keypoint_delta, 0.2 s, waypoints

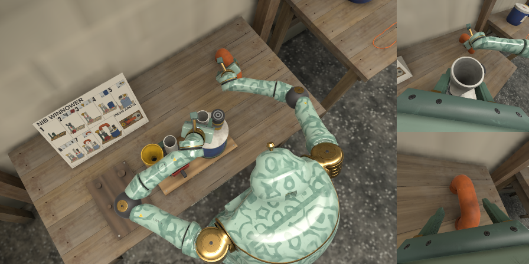R 143 1392 829, 4 65 76, 74 -53 42, 89. L 19 1171 465, 19 64 74, 97 -1 -24, 49. Base. Camera 1495, 0 94 33, 100 0 0

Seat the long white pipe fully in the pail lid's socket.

R500500500 L498504497487497505516497497 B500500500
